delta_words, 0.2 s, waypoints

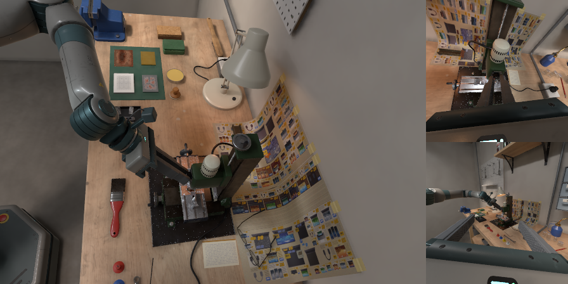R -269 479 -282, 43 7 90, 88 18 -44, 128. L 44 623 276, 74 66 -12, 17 -35 -92, 18. Camera 1698, 17 84 52, 98 -19 0

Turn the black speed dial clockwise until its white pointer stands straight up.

R right 0 tipaway 0 L near 2 tipaway 19 tipleft 3 close 10
